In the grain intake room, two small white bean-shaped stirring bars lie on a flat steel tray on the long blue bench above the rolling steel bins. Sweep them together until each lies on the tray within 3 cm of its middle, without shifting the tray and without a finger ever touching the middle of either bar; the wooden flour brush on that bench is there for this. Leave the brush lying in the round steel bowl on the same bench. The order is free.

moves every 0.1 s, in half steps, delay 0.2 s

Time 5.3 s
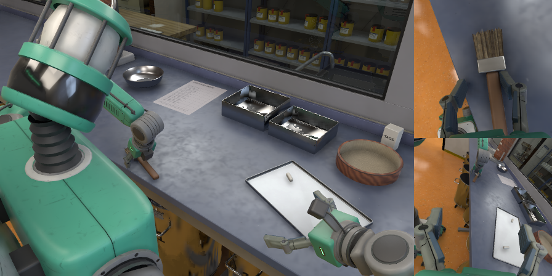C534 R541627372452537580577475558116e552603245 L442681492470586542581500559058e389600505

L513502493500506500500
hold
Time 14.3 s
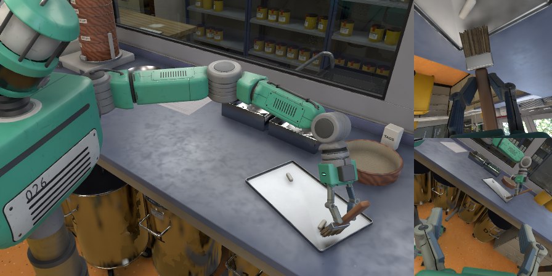C534 R461627326545537581589475462116e356604253 L582659402513583445597500524022e512608490

L488496548
L488496548e493508536
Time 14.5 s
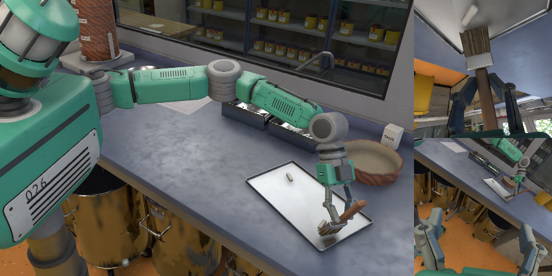C534 R461627326545537581589475462116e356604253 L582660405514583446597500524022e512608493

L487496546
L487498546
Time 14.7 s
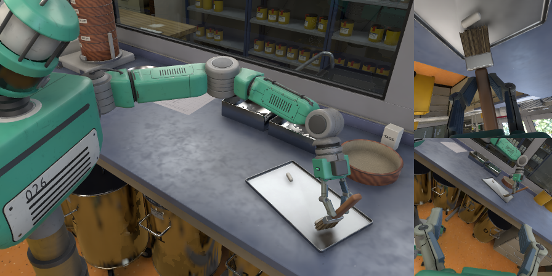C534 R460627326545537581589475462116e356604253 L580660410514583445597500524022e511608498

L487496546
L487496546
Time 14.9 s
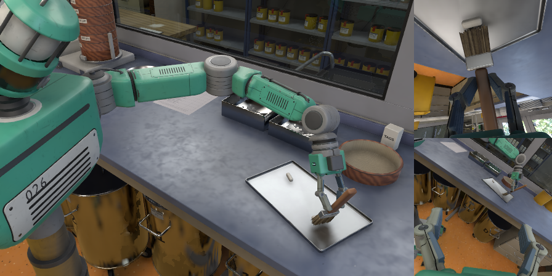C534 R460627326545537581589475462116e356604253 L579660414514583445597500524022e510609503

L487496546
L489498543
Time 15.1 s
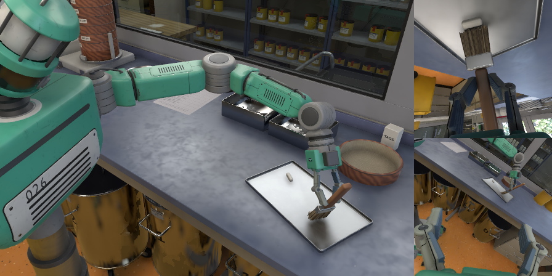C534 R460627326545537581589475462116e356604253 L578660419514583445597500524022e509608507

L489494537
L494476522
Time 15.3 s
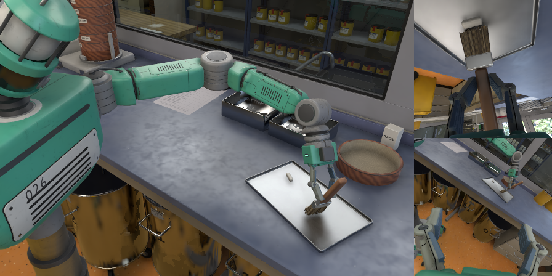C534 R460627326545537581589475462116e356604253 L577659424514583445597500524022e507608511

L496458509e498496502
L490458529e492494518
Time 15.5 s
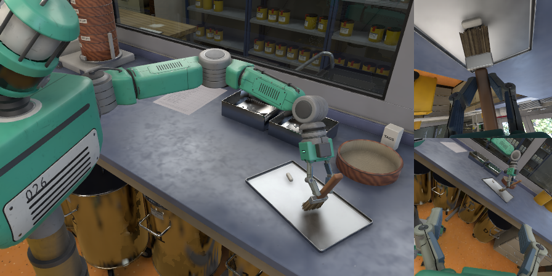C534 R460627326545537581589475462116e356604253 L576659428514583445597500524022e506608515

L482470561e478494543
L479482586e468500560
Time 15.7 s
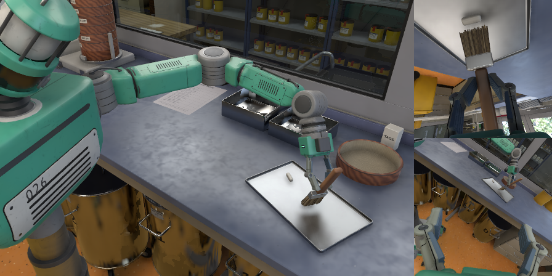C534 R461627326545537581589475462116e356604253 L576655429513583445597500524022e505607515

L475494597498502500500
L476500599
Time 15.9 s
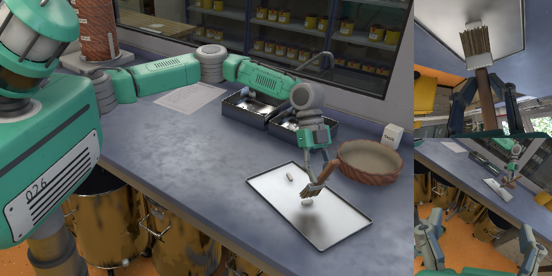C534 R461627326545537581589475462116e356604253 L574652434514583446597500524022e503606521

L476500599
L475498597
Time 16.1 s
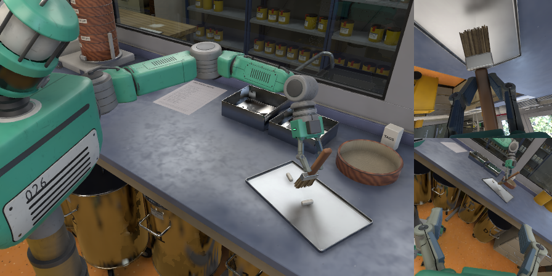C534 R460627326545537581589475462116e356604253 L572651444514582445597500524022e498606528

L475500593
L479512574
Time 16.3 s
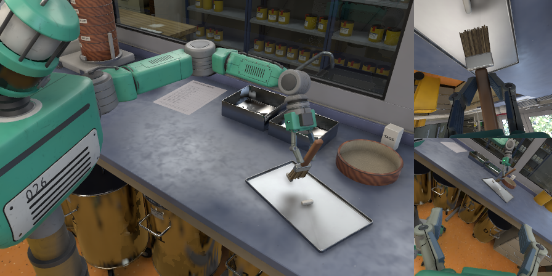C534 R461627326545537581589475462116e356604253 L570652455513582445597500523022e493607535

L486526550e478518523
L492534522
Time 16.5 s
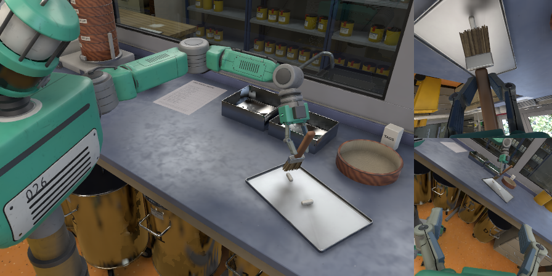C534 R461627326545537581589475462116e356604253 L567652465513582445597500523022e488607541

L499530504
L503516483
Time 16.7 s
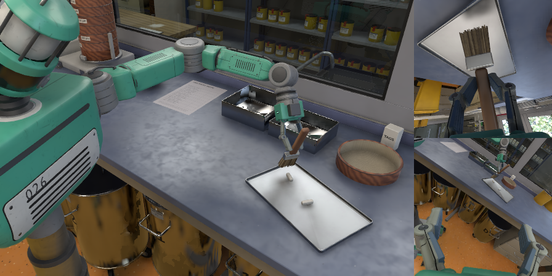C534 R460627327545537581589475462116e357604253 L566655471513582445597500523022e485608544

L505504466
L507496456
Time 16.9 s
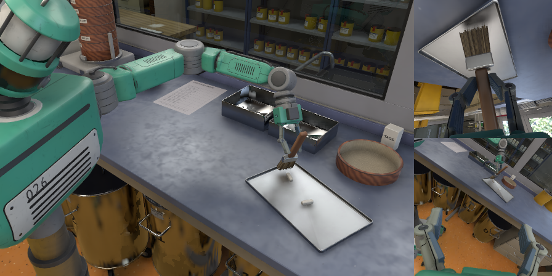C534 R461627327545537581589475462116e357604253 L566659472513582445597500523022e485610544

L509494455
L507496456
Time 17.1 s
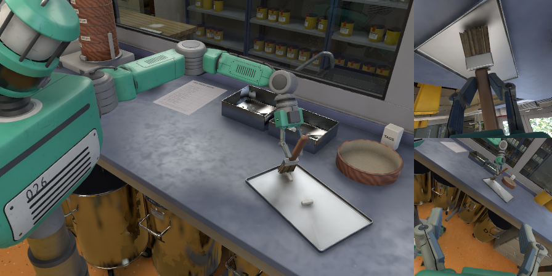C534 R461627327545537581589475462116e357604253 L566660469513582445597500523022e487610543

L507496456
L507496456
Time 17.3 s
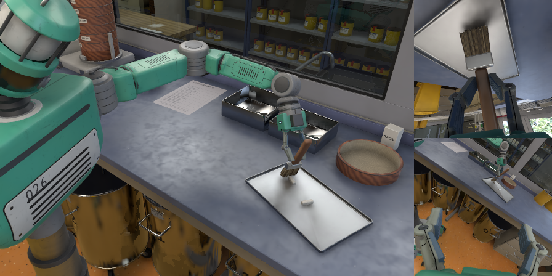C534 R461627326545537581589475462116e357604253 L568660464513582445597500523022e489609540

L507494458e524504470
L507496458
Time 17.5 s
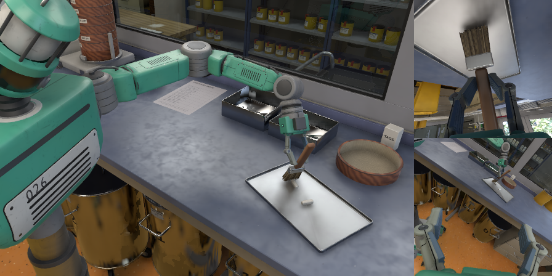C534 R461627326545537581589475462116e357604253 L569660459513582445597500523022e492609537

L507496458
L508496460
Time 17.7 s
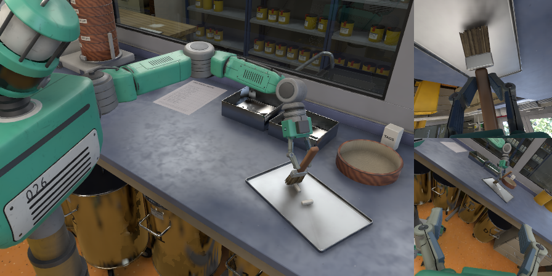C534 R461627326545537581589475462116e357604253 L570660454513582445597500523022e494609534

L505492466
L501468487
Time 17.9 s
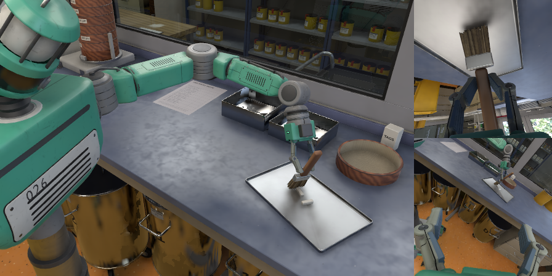C534 R461627326545537581589475462116e357604253 L571660450513582445597500523022e496609531

L497444505
L493436516e497484505
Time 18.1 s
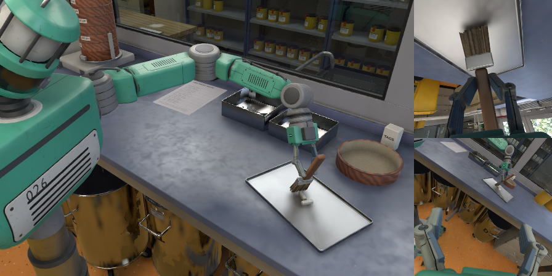C534 R461627326545537581589475462116e357604253 L572659446513582445597500523022e498609529

L493446514e498488502
L496468509e500496500
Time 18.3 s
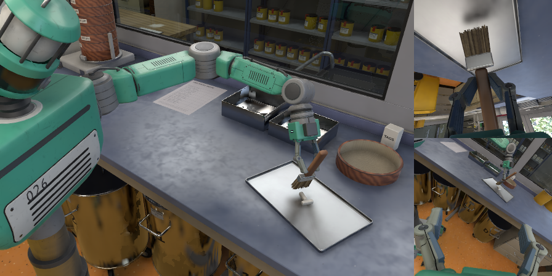C534 R461627326545537581589475462116e357604253 L572654446513582445597500523022e498606529

Le502500498
hold
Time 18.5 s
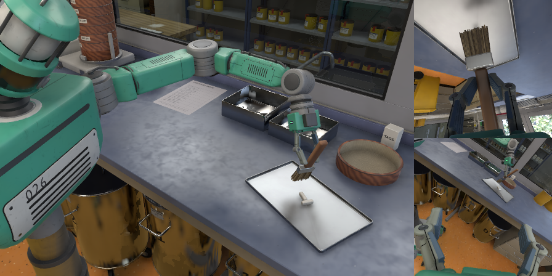C534 R460627326545537581589475462116e356604253 L571648448513582445597500523022e497605530

hold
L498496500
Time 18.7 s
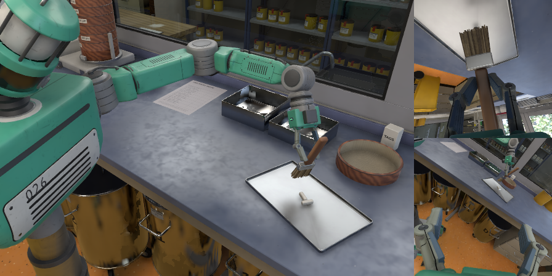C534 R461627326545537581589475462116e356604253 L571647448513582445597500523022e497605530

L498496500
L498496498
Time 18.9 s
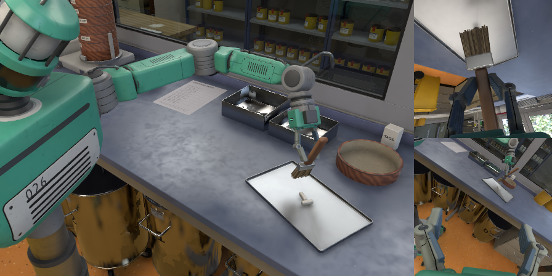C534 R461627326545537581589475462116e357603253 L571647448513582445597500523022e497605530

L498496498
hold
hold
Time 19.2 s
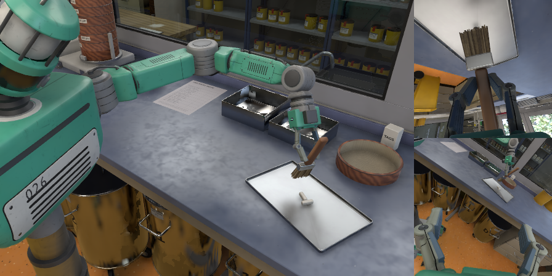C534 R461627326545537581589475462116e357603253 L571647448513582445597500523022e497605530

L498496500
hold
L488496513502500500500
L469494537504500501500
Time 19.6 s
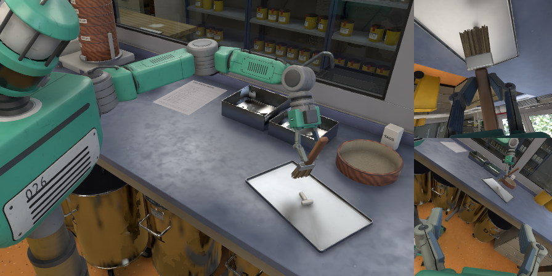C534 R461627326545537581589475462116e357603253 L571647448513582445597500523022e497605530

L450494566507498503500
L438492585509498504500
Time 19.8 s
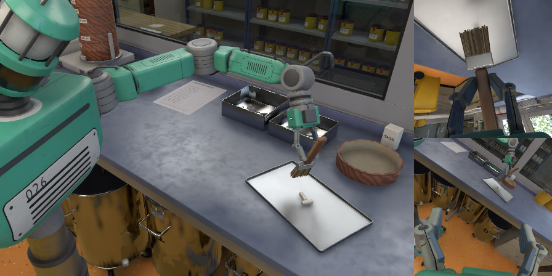C534 R461627326545537581589475462116e357603253 L570647449513583446597500523022e496604531

L432492594509498504500
L432494594511498504500e439514560
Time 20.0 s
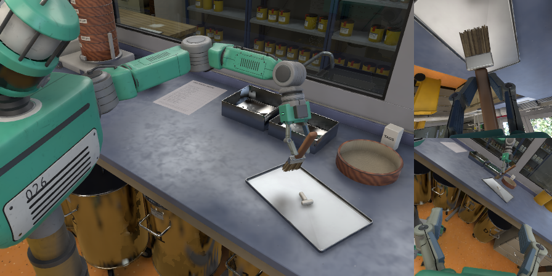C534 R461627326545537581589475462116e357603253 L564646457513585448597500524022e492604536

L430494594511498506500e434514557
L430494594511498506500e431512553
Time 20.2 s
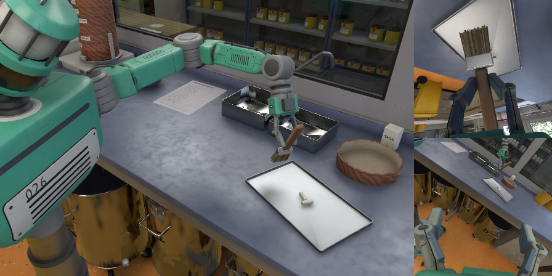C534 R460627326545537581589475462116e356603253 L557646467513586451597500525022e485604544

L430490594511498506500
L430492594511498506500
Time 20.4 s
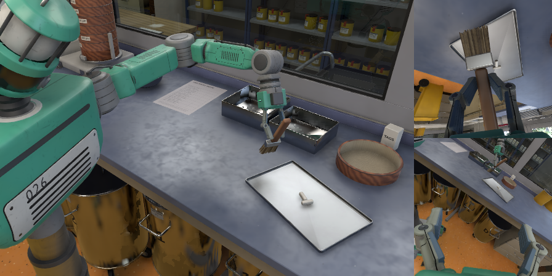C534 R461627326545537581589475462116e357604253 L550646477512588455597501526022e478606550

L430494594511498506500
L429494592511498506500
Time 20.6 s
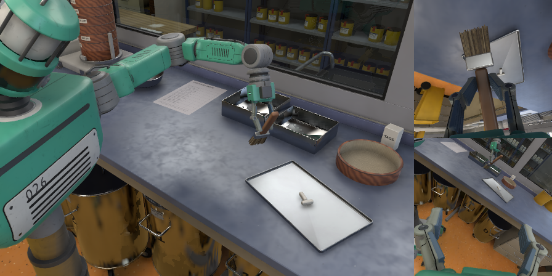C534 R461627326545537581589475462116e357604253 L543645487511590459596501527022e470607556

L430494594511498506500
L430494594511498504500
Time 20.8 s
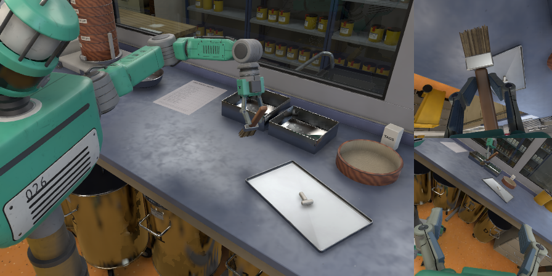C534 R461627326545537581589475462116e357603253 L536645497510592462596502528022e461609561

L430494594511498504500
L430496594511498506500
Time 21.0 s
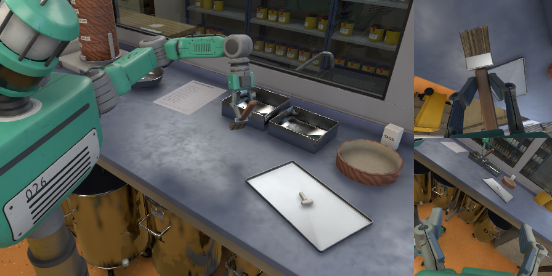C534 R461627326545537581589475462116e357603253 L529645507509594466596502529022e453612564

L432498594513498505500e431520512
L430498594513498505500e425514512
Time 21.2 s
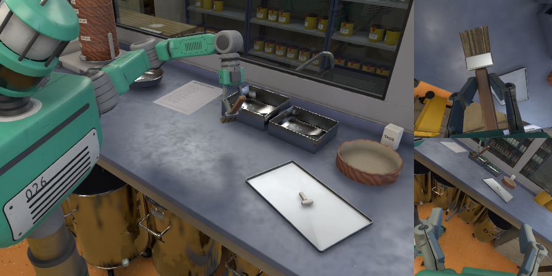C534 R460627327545537581589475462116e357603253 L521644517508595469595502530022e444615567

L430498594511498506500e430514507
L430498594511498506500
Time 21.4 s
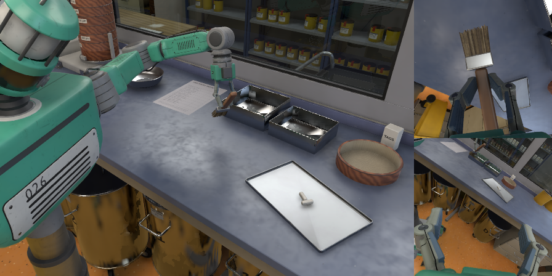C534 R461627327545537581589475462116e357603253 L514645527507596473595502531022e437618568

L430498594511498504500e431504500
L428502595511496504500e422478500
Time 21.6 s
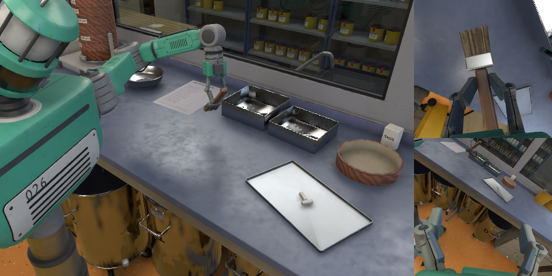C534 R460627327545537581589475462116e357604253 L507645537505597477595502532022e428619569

L428502593511496504500e418454497
L429502590513498505500e421442494
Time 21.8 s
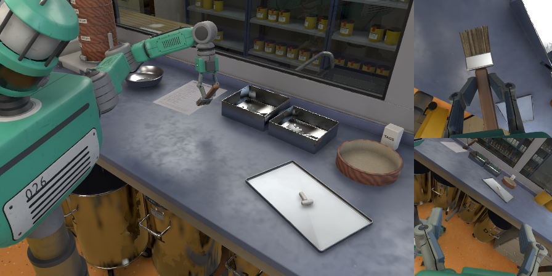C534 R461627327545537581589475462116e357603253 L500646547504598481594502533022e421620569

L431500592513498503500e430450488
L432504594513498503500e438466486
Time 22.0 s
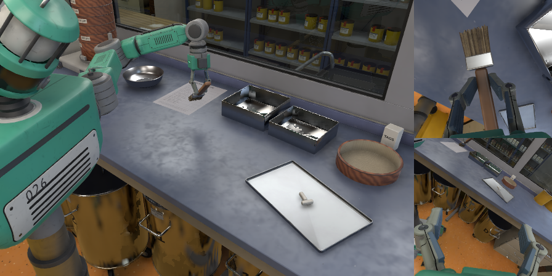C534 R460627327545537581589475462116e357604253 L493646557503599485594503535022e411616569

L432506594511496504500e441460484
L429506592511496504500e447462482
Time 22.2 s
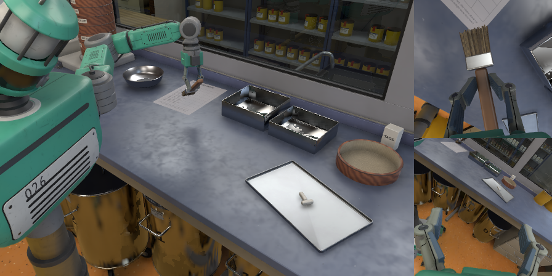C534 R461627326545537581589475462116e357603253 L486647567502599489594502535022e404610568

L429506590513498503500e456482485
L429508590513498503500
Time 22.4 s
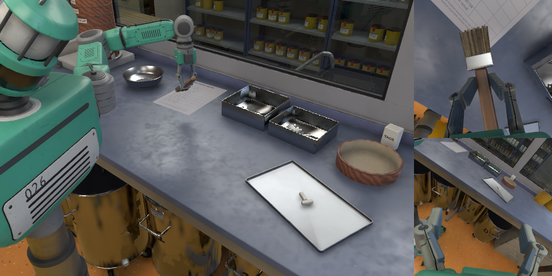C534 R460627327545537581589475462116e357603253 L478648578500600493593503537022e397607566

L431510590511498504500
L431510592511496504500
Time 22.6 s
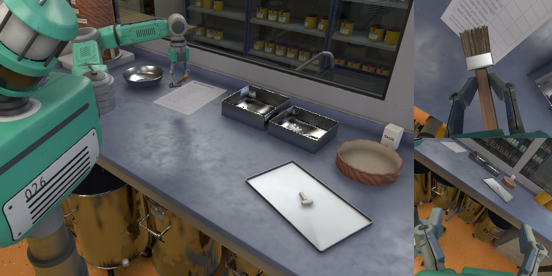C534 R460627326545537581589475462116e357603253 L471649587499600497593502537022e392604564

L431510592513496503500e480500492
L431510592513498505500e484502493
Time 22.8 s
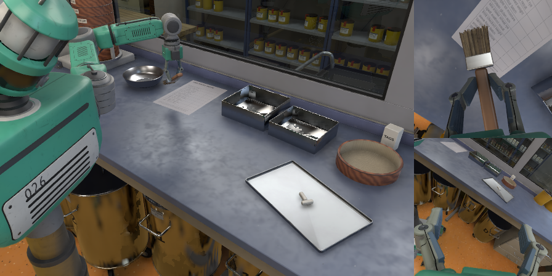C534 R460627327545537581589475462116e357603253 L464650597498600500592502538022e389604563

L431512590511498506500e491502496
L433512590511496504500e496504499
